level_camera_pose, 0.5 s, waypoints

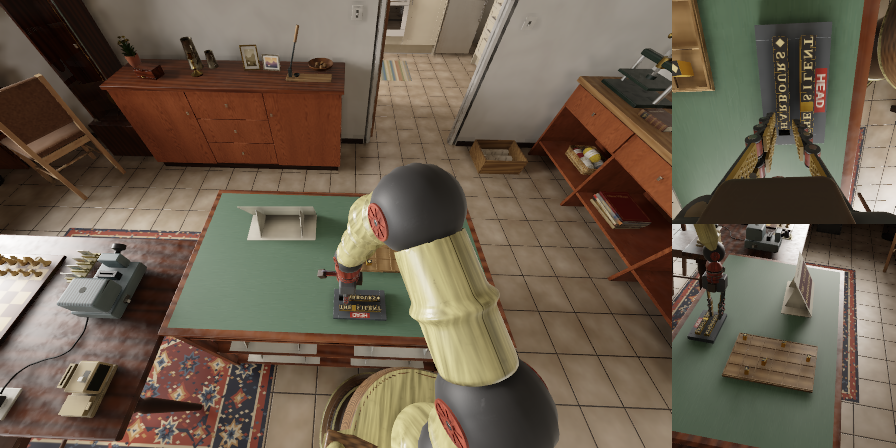R 38 897 340, 0 100 0, -3 0 -100, 27. Base. Camera 943, 0 80 59, 100 0 0
R510724335500600500497500400027 B500500500

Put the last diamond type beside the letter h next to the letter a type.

R510719336501600500501500400032
